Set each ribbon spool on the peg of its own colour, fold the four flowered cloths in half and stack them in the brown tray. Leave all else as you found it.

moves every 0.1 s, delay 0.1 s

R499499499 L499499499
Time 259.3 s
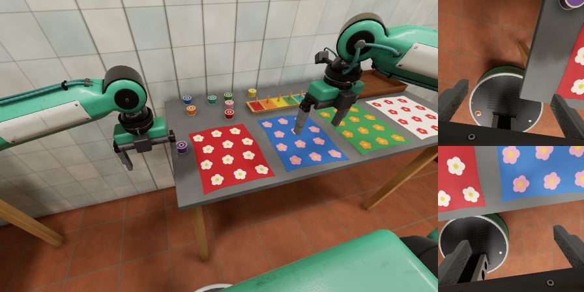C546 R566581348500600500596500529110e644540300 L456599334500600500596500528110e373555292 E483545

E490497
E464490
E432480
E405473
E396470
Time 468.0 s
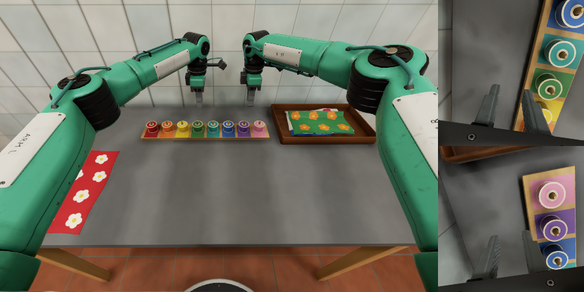C547 R530606413500600500500500400030e573541332 L482606413500600500500500400030e427556335 E500546

B496577499
B496575500
B497575500
B497572500
B496570499
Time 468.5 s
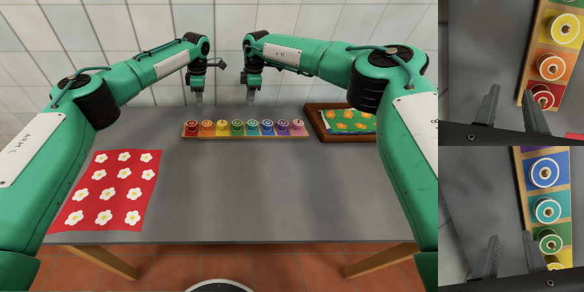C547 R530606413500600500500500400030e577541332 L482606414500600500500500400030e431556335 E500546

B496569499
B497566499
B497563500
B497560500
B497556500
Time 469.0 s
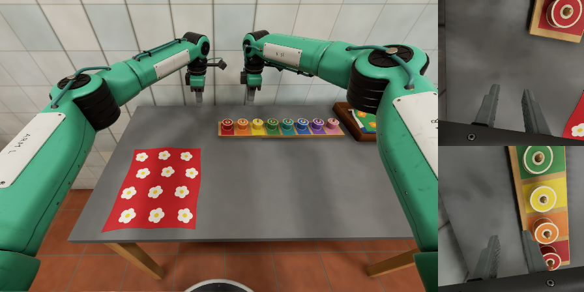C547 R530606413500600500500500400030e574542332 L482606414500600500500500400030e428556335 E500546

B498553499
B498548499
B498545500
B498541500
B498536500
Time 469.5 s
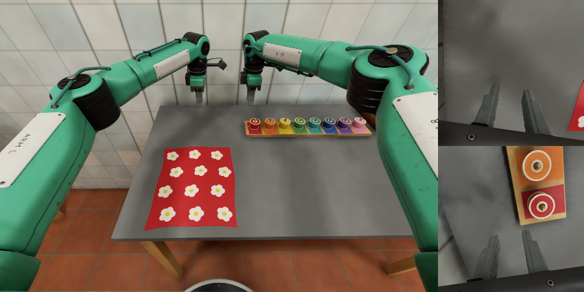C547 R530606413500600500500500400030e575541332 L482606414500600500500500400030e429556335 E500546

B498530499
B499525500
B499520500
B499515500
B499510500
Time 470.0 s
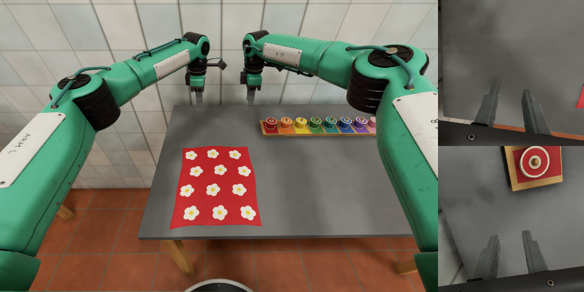C547 R530606413500600500500500400030e576541332 L482606413500600500500500400030e430556335 E500546

hold
hold
hold
R500499489500500500540 L500499489500500500540
R498499477500500500540 L498499477500500500540
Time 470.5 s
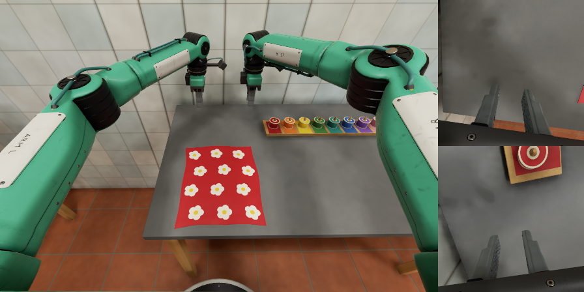C547 R530606413500600500500500400030e578541332 L482606413500600500500500400030e429556335 E500546

R497498464500500500540 L496498464500500500540
R497499456 L497498456500500500520
R497499453 L497498452e462501491
R497500451 L497498451500500499500e464499490
R497499452e523489489 L497498452
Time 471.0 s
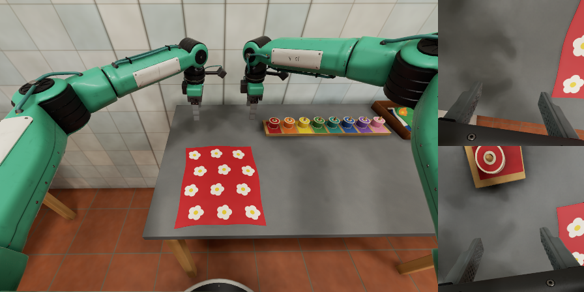C547 R528605390500600501500501400076e595533326 L480605390499600501499501400076e408555331 E500546

R497500453e520489489 L497500451
R496502453e518491490 L496501452
R496505452499499501500e516495491 L496505452499499500500
R496508453 L496508452499498500500
R497511454499498500500 L497511452499498500500
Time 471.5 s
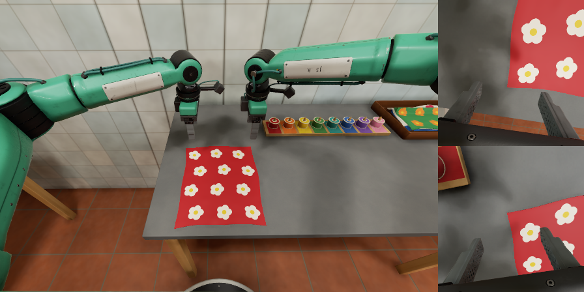C547 R527607368500600500501500400076e605528320 L478607368500600501500501400076e394557325 E500546

R497514454 L497513454
R497516455500499500500 L497515454500498499500
R498519457e506502498 L499519455
R499521459e505503499 L500521458
R500520468e502506501 L500520468
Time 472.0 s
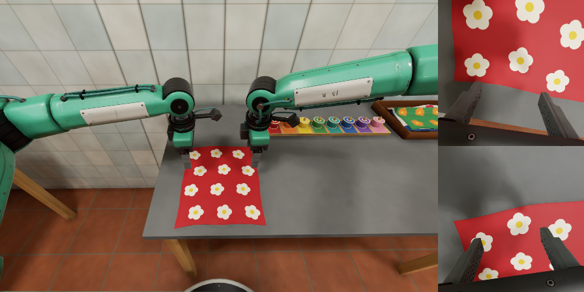C547 R526616345500600501503501400076e609529318 L477616344500600501503501400076e386563321 E500546

R500516478e501507502 L501516478
R500508489e500505502 L500509488
Re500502501
R500500499 L500499499
hold
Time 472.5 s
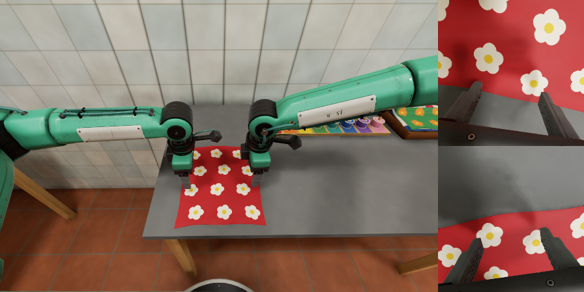C547 R526622337500600500503500400076e609530318 L477622336500600500503500400076e385565320 E500546

R500499499
hold
R500499500 L500499500
L500500501
hold
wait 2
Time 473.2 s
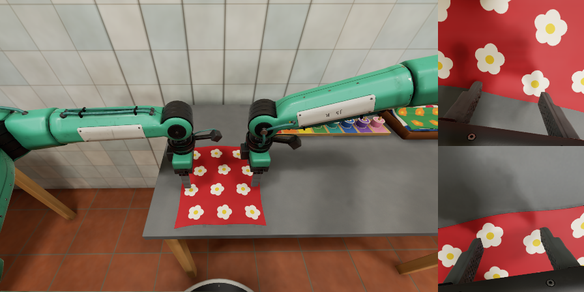C547 R526622338500600500503500400076e609530318 L477622337500600500503500400076e385565321 E500546

R499505499 L502504499
R499511498 L503510498
R499514498 L502513498
R500513498 L501512499
R500510499 L500510499
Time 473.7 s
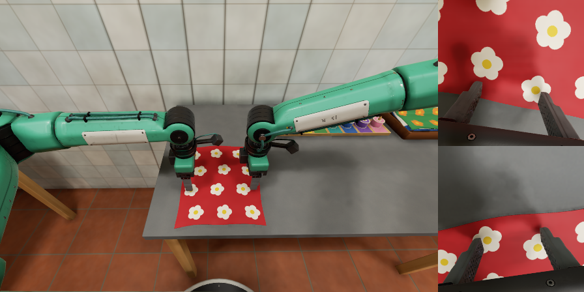C547 R525627337500600500503500400076e608533320 L477627337500600500503500400076e386568321 E500546

R500508499 L500508499
R500506499 L500505499
R500504499 L500504499
hold
hold
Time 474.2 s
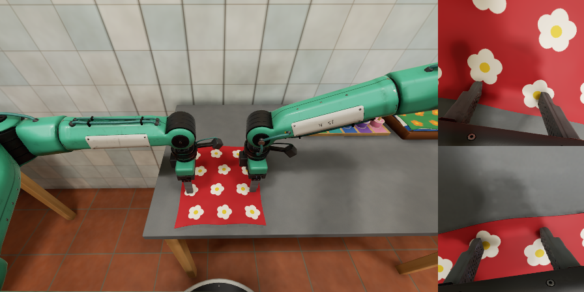C547 R525630338500600500503500400076e608535321 L477629337500600500503500400076e386570321 E500546

R500503499500499500490 L500503499500500500490
L500503499500500500490
hold
hold
R501503499500500500490 L500503499500500500492
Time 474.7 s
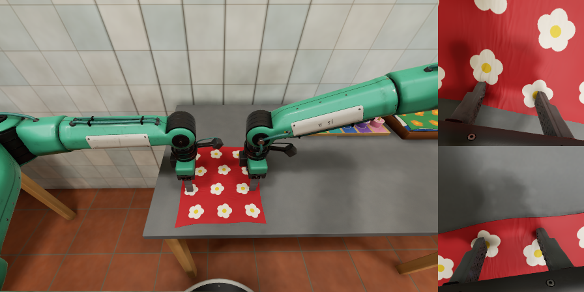C547 R525630338500600500503500400067e608535321 L477629337500600500503500400066e386570321 E500546

hold
hold
hold
R500503499500500500490 L500503499500500500490
R500503499500500500490
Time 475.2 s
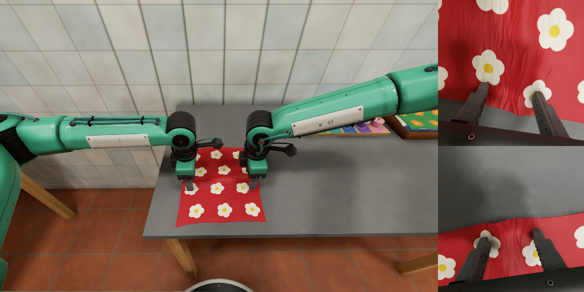C546 R525629338500600500503500400048e608535321 L477629337500600500503500400050e386570321 E500546

hold
hold
R501503500500500500492 L500503499500500500490
hold
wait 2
R501503499500500500490 L500503500500500500490
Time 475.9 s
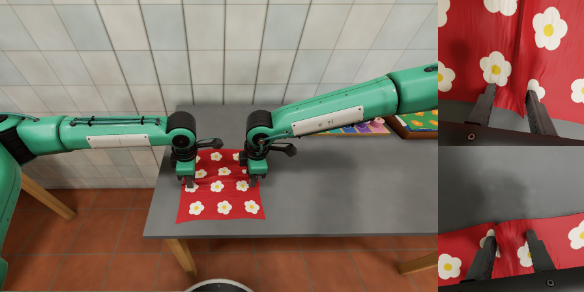C546 R525629338500600500503500400032e608535321 L478629337500600500503500400032e386569321 E500546

hold
hold
hold
R500503500500500500490 L500503499500500500492
hold
hold
